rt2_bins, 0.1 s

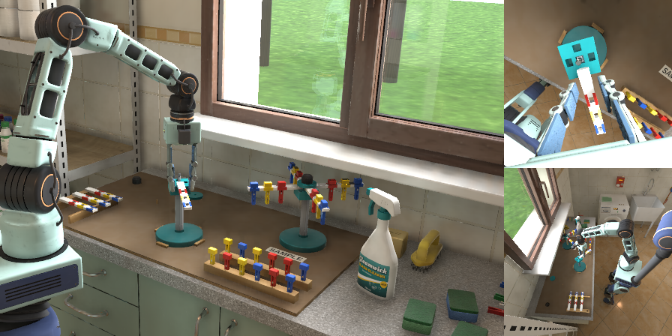R 472 82 1100, 0 0 -100, 92 -39 -1, 40. Base. Camera -347 -1251 1695, 59 74 -33, 79 -61 4

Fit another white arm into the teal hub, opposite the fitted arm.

0 128 128 129 128 128 128 181 128 128 128
